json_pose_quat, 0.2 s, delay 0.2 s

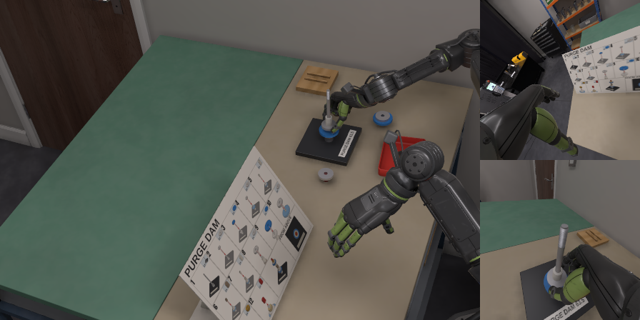R 392 -563 83, 49 8 -87, 17 -99 0, 24, tips 15 19 125, 15 71 126, 7 45 63, -10 43 56, -22 42 51. L 525 75 364, 0 0 -100, -100 0 0, 96, tips 15 12 123, 21 -106 124, 4 -106 125, -13 -107 122, -28 -104 102. Base. Camera 838 887 1459, -8 -71 -70, -97 21 -10
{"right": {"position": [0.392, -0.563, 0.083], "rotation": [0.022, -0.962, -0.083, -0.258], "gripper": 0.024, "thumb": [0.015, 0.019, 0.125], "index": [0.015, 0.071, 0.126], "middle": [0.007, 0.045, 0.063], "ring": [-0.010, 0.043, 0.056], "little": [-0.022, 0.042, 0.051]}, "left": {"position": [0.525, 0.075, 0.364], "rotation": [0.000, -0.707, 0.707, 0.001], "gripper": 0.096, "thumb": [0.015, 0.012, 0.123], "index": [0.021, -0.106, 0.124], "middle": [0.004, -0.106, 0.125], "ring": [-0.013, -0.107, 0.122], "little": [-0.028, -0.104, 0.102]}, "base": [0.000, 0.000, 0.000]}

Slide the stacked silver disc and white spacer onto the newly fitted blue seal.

{"right": {"position": [0.391, -0.563, 0.075], "gripper": 0.009, "thumb": [0.015, 0.025, 0.124], "index": [0.016, 0.065, 0.125], "little": [-0.021, 0.041, 0.052]}}
